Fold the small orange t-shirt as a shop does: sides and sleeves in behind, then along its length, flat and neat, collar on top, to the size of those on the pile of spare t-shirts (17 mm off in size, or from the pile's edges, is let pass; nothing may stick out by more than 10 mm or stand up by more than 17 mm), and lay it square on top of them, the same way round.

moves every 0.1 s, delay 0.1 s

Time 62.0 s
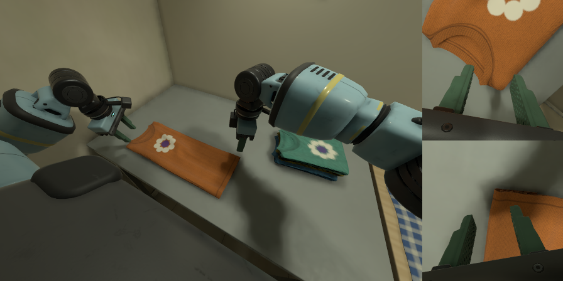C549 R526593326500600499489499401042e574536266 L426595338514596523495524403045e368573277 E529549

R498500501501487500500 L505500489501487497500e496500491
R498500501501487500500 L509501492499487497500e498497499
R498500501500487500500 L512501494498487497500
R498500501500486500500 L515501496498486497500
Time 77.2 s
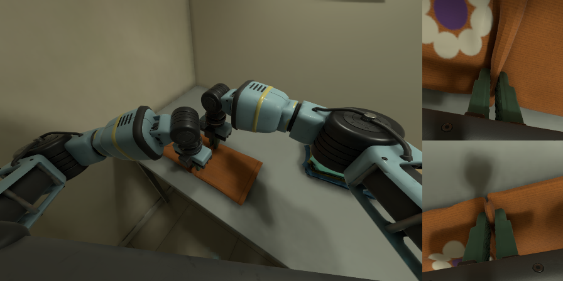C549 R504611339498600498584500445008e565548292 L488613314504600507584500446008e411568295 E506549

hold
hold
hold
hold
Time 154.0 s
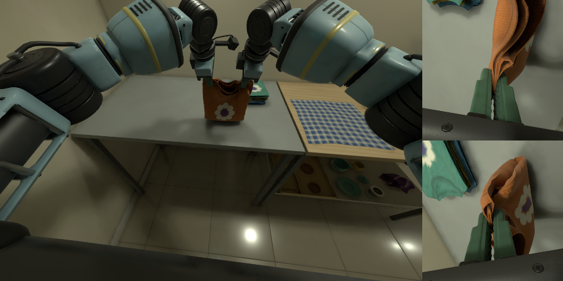C549 R531563374497590544491543410005e578529289 L499565377512590543491544411005e436529303 E506549

hold
hold
hold
hold
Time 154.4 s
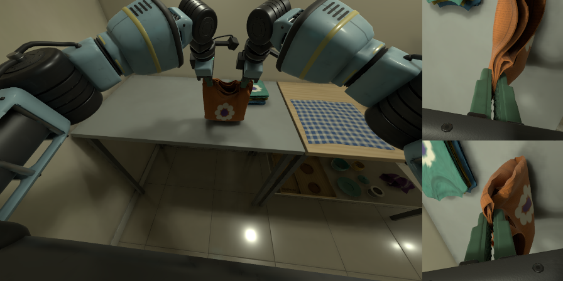C549 R531564374497590544491543410005e578529289 L499565377512590543491544411005e436529303 E506549

hold
hold
hold
hold
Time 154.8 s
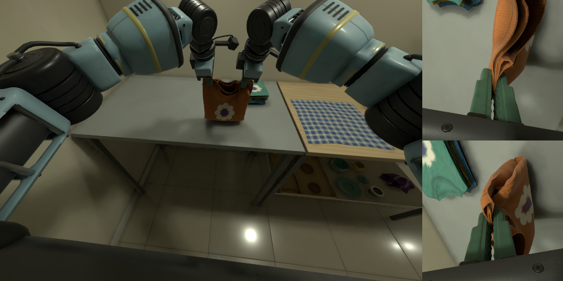C549 R531564374497590544491543410005e578529289 L499565377512590543491544411005e436529303 E506549

hold
hold
hold
hold
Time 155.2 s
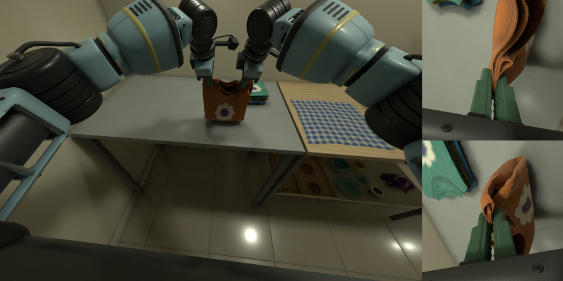C549 R531564374497590544491543410005e578529289 L499565377512590543491544411005e436529303 E506549

hold
hold
hold
hold
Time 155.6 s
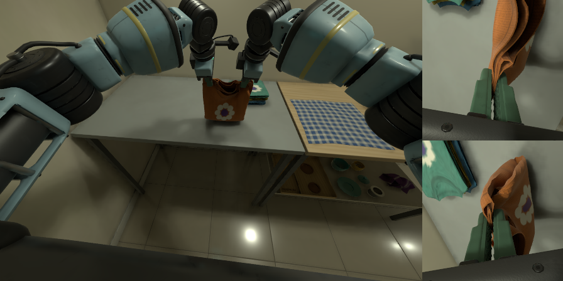C549 R531564374497590544491543410005e578529289 L499565377512590543491544411005e436529303 E506549

hold
hold
hold
hold
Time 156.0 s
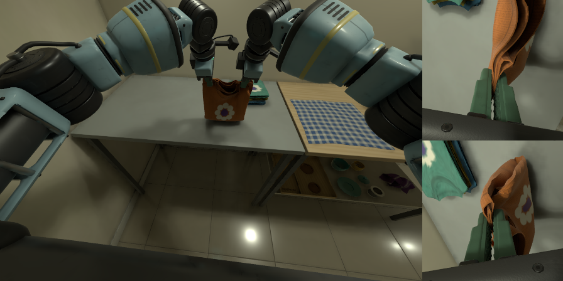C549 R531564374497590544491543410005e578529289 L499565377512590543491544411005e436529303 E506549

hold
hold
hold
hold
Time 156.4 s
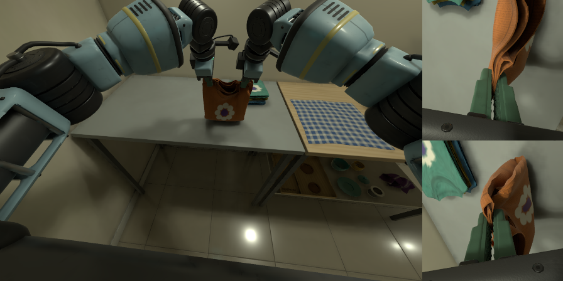C549 R531564374497590544491543410005e578529289 L499565377512590543491544411005e436529303 E506549

hold
hold
hold
hold
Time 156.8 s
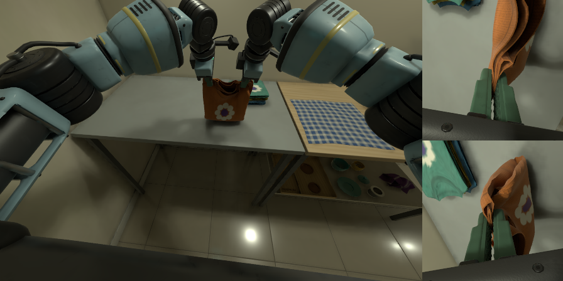C549 R531564374497590544491543410005e578529289 L499565377512590543491544411005e436529303 E506549

hold
hold
hold
hold
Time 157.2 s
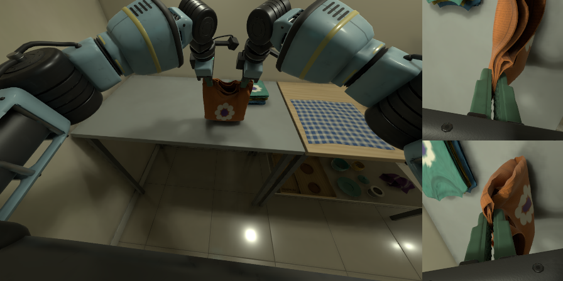C549 R531564374497590544491543410005e578529289 L499565377512590543491544411005e436529303 E506549

hold
hold
hold
hold
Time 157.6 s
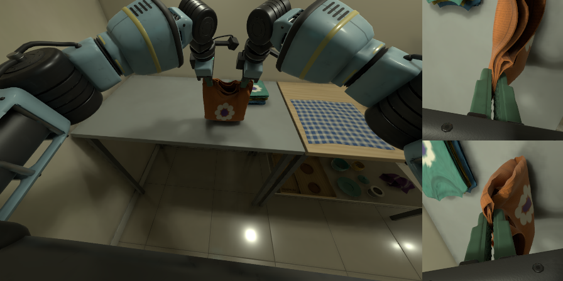C549 R531564374497590544491543410005e578529289 L499565377512590543491544411005e436529303 E506549

hold
hold
hold
hold
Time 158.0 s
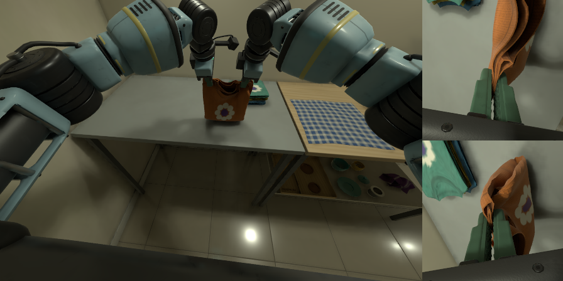C549 R531564374497590544491543410005e578529289 L499565377512590543491544411005e436529303 E506549

hold
hold
hold
hold
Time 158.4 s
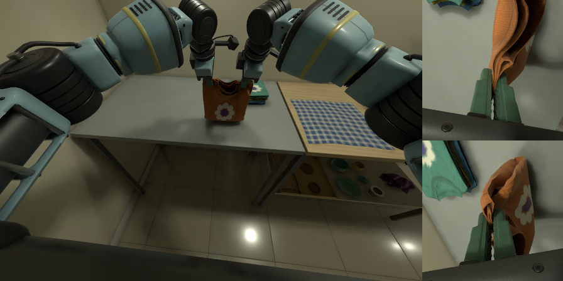C549 R531564374497590544491543410005e578529289 L499565377512590543491544411005e436529303 E506549

hold
hold
hold
hold
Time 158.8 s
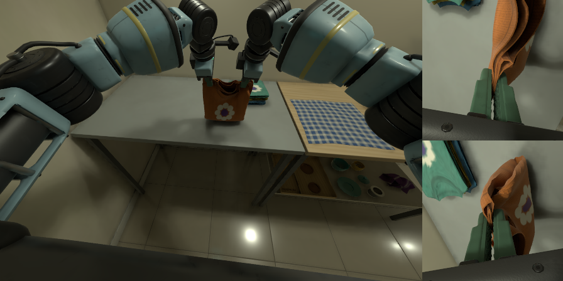C549 R531564374497590544491543410005e578529289 L499565377512590543491544411005e436529303 E506549

hold
hold
hold
hold
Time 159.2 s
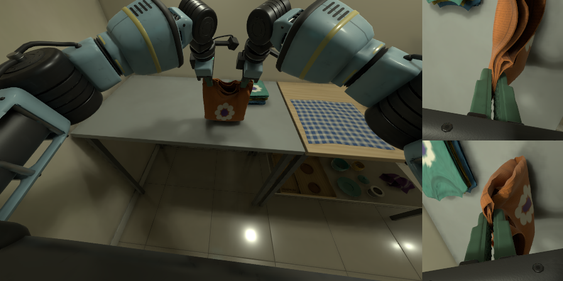C549 R531564374497590544491543410005e578529289 L499565377512590543491544411005e436529303 E506549

hold
hold
hold
R500499507502500500500 L500500507501500500500
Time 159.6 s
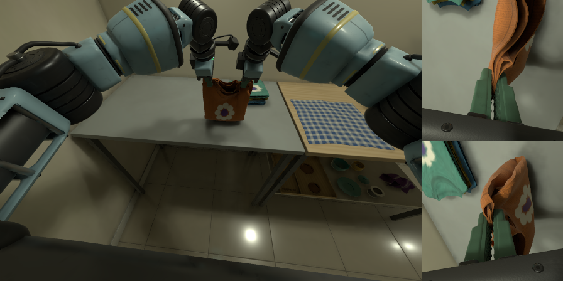C549 R531564374497590544491543410005e578529289 L499565377512590543491544411005e436529303 E506549

R501499514504500500500 L501499514503500500500
R502499518506500499500 L502499518506500499500e505498499
R503499519508500499500 L501499519508500499500
R502500515510500499500 L500500516510500499500
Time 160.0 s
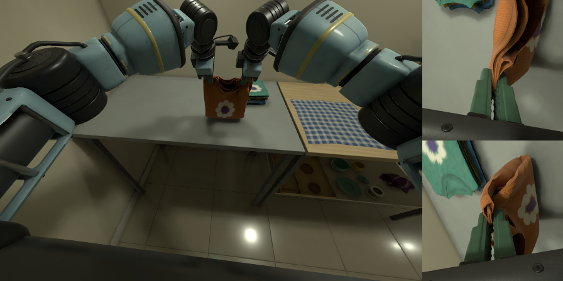C549 R532563380497587550492550414005e576530290 L500565383513587548492549414005e439529303 E506549

R501503508511500499500 L500503509511500499500
R500509496510500499500e523505495 L499509497511500499500
R499514485509500500500e530506493 L498514486509500499500
R498513477506500500500 L497512478506500499500
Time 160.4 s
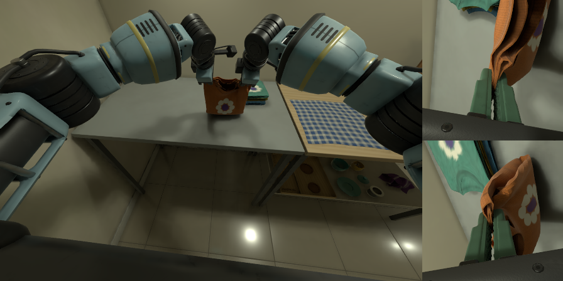C549 R532567381499578563492562422005e581533289 L500568385514578561492563422005e434531303 E506549

R498510473503500500500 L496510473503500500500
R497504472503500500500 L497504472503500500500
R498507471503500499500 L497507472503500500500
R498509473504500499500 L497509473504500499500e483502497
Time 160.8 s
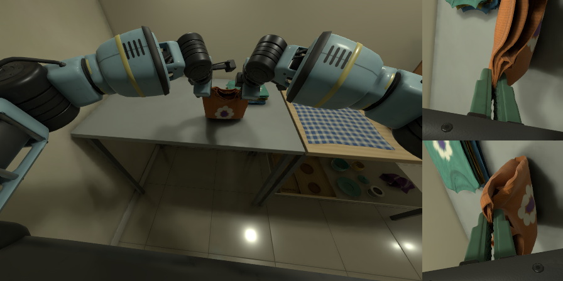C549 R531569371498574567492567426005e592534286 L498571375515574565492567426005e423533302 E506549

R498511475506500499500 L497511475506500499500e485502497
R497513476508500499500 L497512477508500499500
R497515476509500499500 L497514477510500499500
R498516477510500499500e511510495 L498516478511500499500
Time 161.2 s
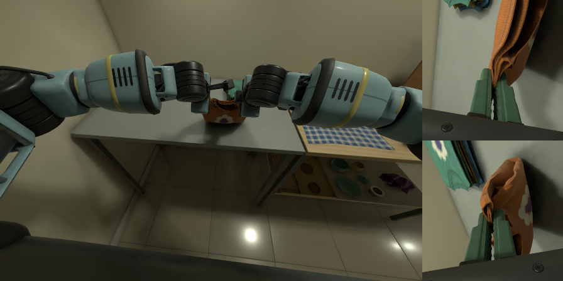C549 R530575358500566575494575434005e598537284 L497576362516566573494574434005e415535301 E506549

R498517478511500499500 L498518479511499499500
R498517479511500499500 L498517480511499499500
R498518480512500499500 L497518481512500499500
R498521482513500498500 L497520482513500499500
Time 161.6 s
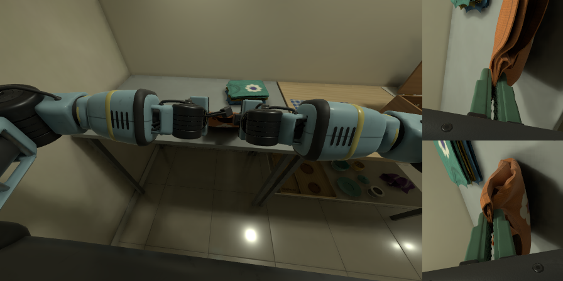C549 R529581350500555583494583445005e602542282 L496583354516555582495583445005e412542300 E506549

R498522482513500498500 L498522483513500499500
R498522483513500499500 L499523484513500499500
R499523485513500499500e495523499 L499523485513500499500e506523498
R499524487513500499500e493523499 L499523487513500499500e508523497
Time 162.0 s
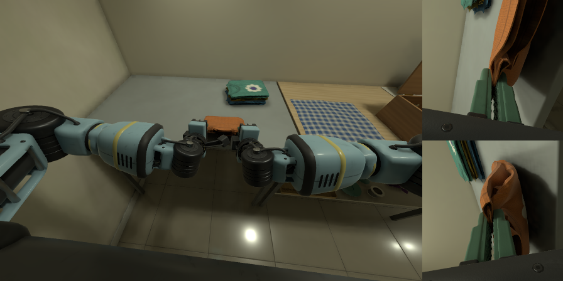C549 R528592341501536593497593464005e602553281 L495593345517536592496593464005e411552299 E506549

R498525489513500499500e492524498 L499524490513499499500e508525497
R498525491512500499500 L499524492512499499500e509525496
R499524493510500499500 L499524493511500499500e509523496
R500521495509500499500 L499521495509500499500
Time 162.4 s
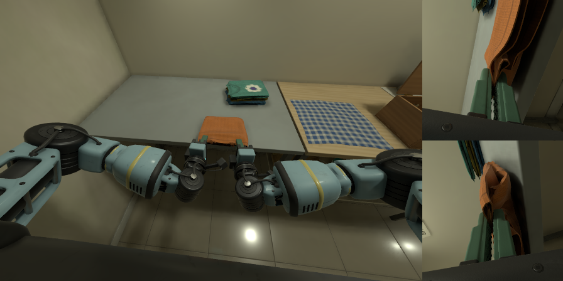C549 R528603336501518598498598482005e599563280 L495604340517518597498598482005e415563298 E506549

R500518496507500499500 L500518496508500499500
R500513497506500499500 L500513498506500499500
R500510498504500500500 L500510499504500500500
R500506499
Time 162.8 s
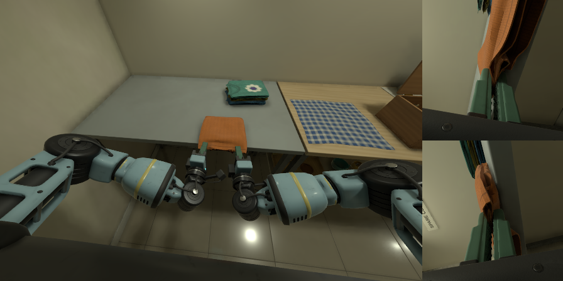C549 R528610335501508600499600492005e596571279 L495611339518508598499600492005e418570296 E506549

R500502500 L500502499
L500500500
hold
hold
